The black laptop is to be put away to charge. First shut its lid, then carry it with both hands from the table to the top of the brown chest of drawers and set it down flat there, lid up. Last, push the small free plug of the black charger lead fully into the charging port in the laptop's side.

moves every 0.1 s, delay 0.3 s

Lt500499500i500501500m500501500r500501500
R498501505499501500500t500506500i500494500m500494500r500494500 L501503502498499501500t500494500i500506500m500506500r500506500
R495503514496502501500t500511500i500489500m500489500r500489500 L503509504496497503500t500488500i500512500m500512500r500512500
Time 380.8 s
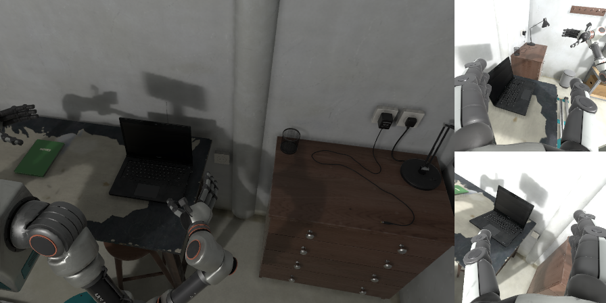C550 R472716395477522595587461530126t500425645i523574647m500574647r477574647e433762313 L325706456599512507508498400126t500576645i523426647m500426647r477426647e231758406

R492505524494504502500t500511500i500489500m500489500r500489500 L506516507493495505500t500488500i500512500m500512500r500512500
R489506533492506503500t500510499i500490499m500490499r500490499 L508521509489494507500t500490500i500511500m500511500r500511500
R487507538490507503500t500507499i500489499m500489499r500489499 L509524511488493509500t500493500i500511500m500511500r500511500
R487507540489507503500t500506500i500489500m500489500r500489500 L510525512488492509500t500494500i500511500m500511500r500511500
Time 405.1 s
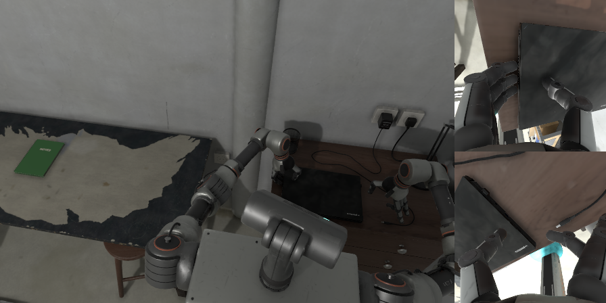C550 R652785430491599512564515425059t500453644i523602630m500530631r477603629e670740343 L565798467527596495594472482038t500528644i523472646m500472646r477472646e487745414

R508507492496516494500t500510492
R508507492496516495500t500508496 Lt500503502
R508507492496516495500t500503501m500499500
R509508491496516494500t500502502i500499500m500487495r500498502 Lt500503502
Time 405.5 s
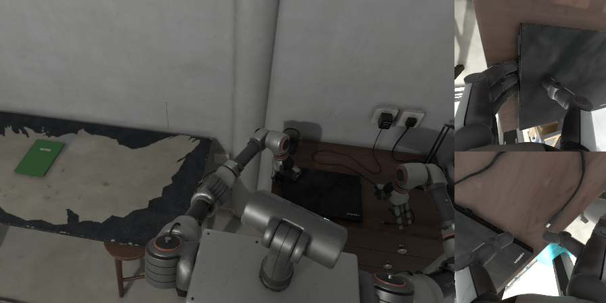C550 R656788425502600507544506410040t500467631i523602630m500525631r477603629e671740341 L565798467528596495594472482038t500529644i523472646m500472646r477472646e487745414

R509508492496516494500t500503500i500501499m500500499r500499500
R508508492496516495500i500502498m500502501
R508507492496516495500i500503498m500506502r500501499 L501511500t500504503
R508508492496516494500i500504496r500504496
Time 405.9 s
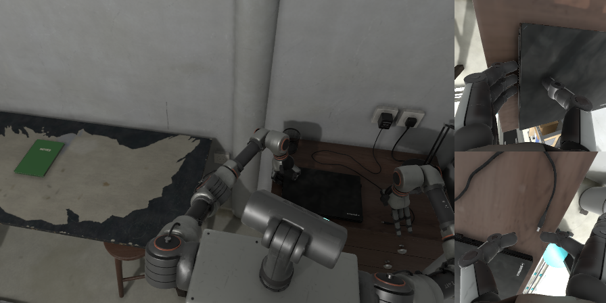C550 R659790421511599500520498402030t500472630i523600632m500519629r477602630e671740340 L565798467528596495594472482039t500529644i523472646m500472646r477472646e487746414

R508508493497515494500i500502498r500504496
R507507494497513496500r500504496
R506505496497510497500 Lt500505502
R504504498498507498500e501497502
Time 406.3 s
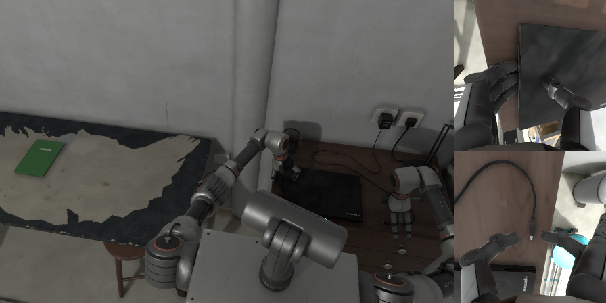C550 R663793416519598491495492400031t500474629i523602630m500523630r477600632e670741341 L565798467528596495594471482038t500529645i523472646m500472646r477472646e487745414

R503503499499504499500e502495501
hold
hold
Lt500505502
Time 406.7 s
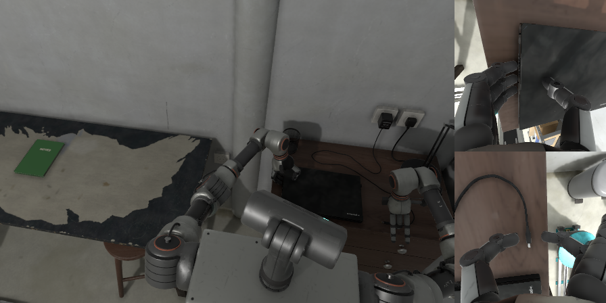C550 R665795414521597486481490402031t500475629i523602629m500524630r477599632e670741341 L564798467528596495594471482039t500529645i523472646m500472646r477472646e487746414

R501502502
R501503502 Lt500506501
R502504503
hold
Lt500505502
R501502502
hold
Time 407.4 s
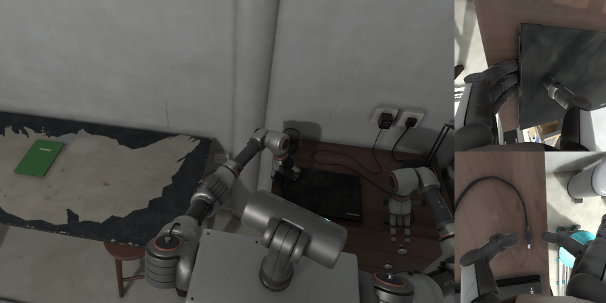C550 R665795414521597485480490402031t500475629i523602629m500524630r477599632e670740341 L564798467528596495594471482040t500530645i523472646m500472646r477472646e487745414

Rt500501500m500499500r500503497
R501504501500500502500t500505500m500495500
R501507500501500506500
R501511500502501510500m500495500
R501515499502501513500t500503500 Lt500503501
R502517499501500510500m500498500
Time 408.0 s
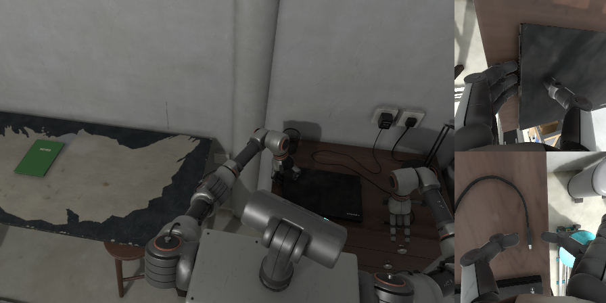C550 R665796414520597486481490402029t500475629i523602629m500523630r477599632e670740341 L564798467528596495594471482040t500531645i523472646m500472646r477472646e487745414

R502516500501500505500t500501499m500496498
R500513501t500499500m500500501 Lt500503502
R500509502t500501499m500497499
Rt500507497i500495504m500489495r500501499
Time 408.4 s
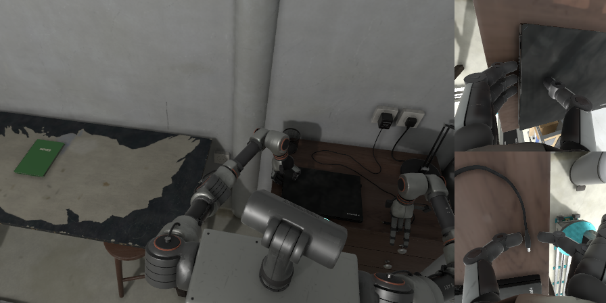C550 R665801413505599488482489402021t500480629i523602629m500518630r477599633e671742338 L565798467528596495594471482040t500530645i523472646m500472646r477472646e487745414

R501503501t500501500i500501500m500501500r500504496
Rt500501501r500504496
Rt500498502r500504496
hold
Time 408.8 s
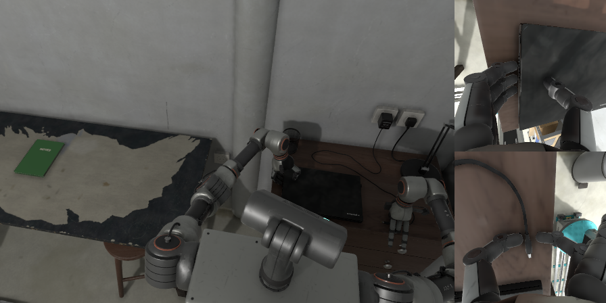C550 R664804413504599489482489402015t500481628i523602630m500514629r477598633e670743338 L565798467528596495594471482040t500530645i523472646m500472646r477472646e487745414

Rm500501501
R502504502t500500501m500500501r500505496
Rt500505501m500496501 Lt500502501
Rt500504501m500495500
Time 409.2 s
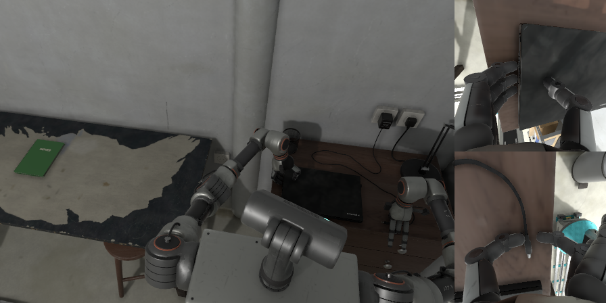C550 R664805413504599489482489402017t500483628i523603629m500517630r477597634e670743337 L565798467528596495594471482040t500530645i523472646m500472646r477472646e487745414

Rm500495500r500503497
Rt500503501m500494500
Rm500495500
Rt500502501m500495500
Rt500503501m500494500
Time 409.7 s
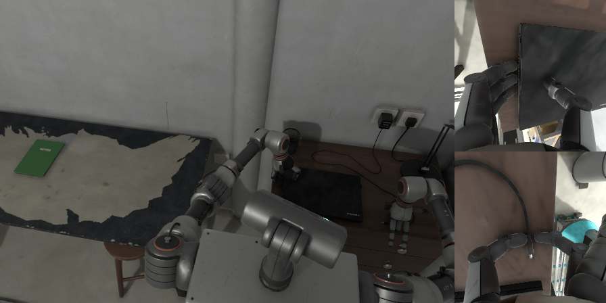C550 R665805413504599489482490402009t500486628i523603629m500513631r477601631e670743338 L565798467528596495594471482040t500530645i523472646m500472646r477472646e487745414

Rt500499500m500496499
Rt500501498i500498502m500495496r500502498
Rt500503498i500497503m500494496r500501499
Ri500496504
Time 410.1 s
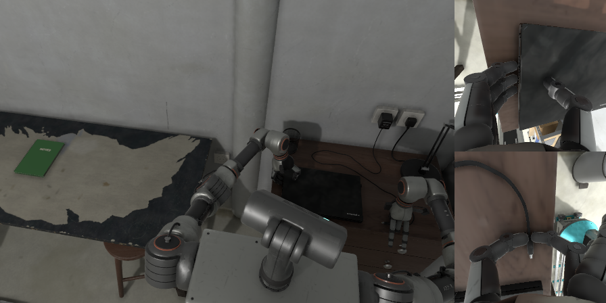C550 R665805413504599489482490402002t500489629i523603629m500508631r477599632e670743338 L565798467528596495594471482040t500530645i523472646m500472646r477472646e487745414

Ri500496503 Lt500501501
Ri500498501r500502499
hold
Ri500499500
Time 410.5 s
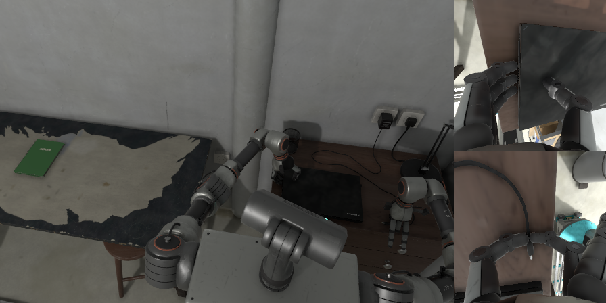C550 R665805413504599489482490402000t500489628i523601631m500506630r477598633e670743337 L565798467528596495594471482040t500530645i523472646m500472646r477472646e487745414

R500500501i500499501r500500499
R498496502r500498501
R497490507499500500500
R496487514
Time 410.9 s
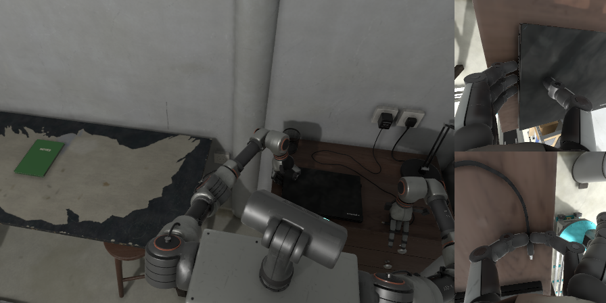C550 R665805413504599489482490402000t500489628i523598633m500507630r477599632e670743338 L565798467528596495594471482040t500530645i523472646m500472646r477472646e487745414

R497490526497500498500
R498497537495500497500t500504498i500499501m500494497r500498502
R499501544495500496500t500505498i500498501m500493496
R500503545496501496500i500498502m500492495r500498502 Lt500502502
